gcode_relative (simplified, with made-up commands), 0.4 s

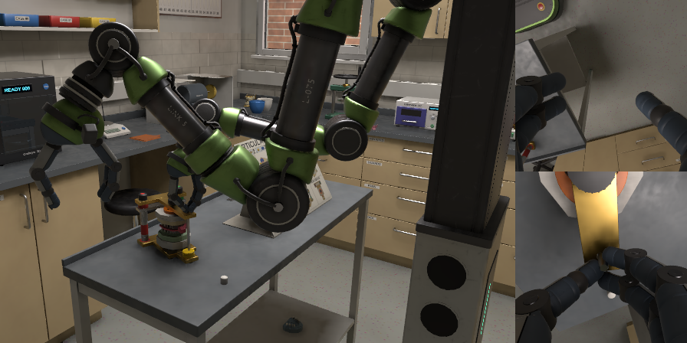R 520 60 159, -1 -6 -100, -33 -94 6, 0, tips 0 -6 146, 12 10 147, -12 4 145. L 388 459 333, 0 0 -100, 40 91 0, 60, tips 0 39 145, 12 -38 146, -12 -38 147. Base. Camera -229 887 590, 52 -80 -29, -83 -55 2

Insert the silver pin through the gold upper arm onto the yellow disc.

T1 G91 G1 X-1.0 Y1.2 Z1.4 A0.2 B-1.7 C0.0 S0.0
T2 G91 G1 X0.0 Y0.0 Z0.0 A0.0 B0.0 C0.0 S60.3
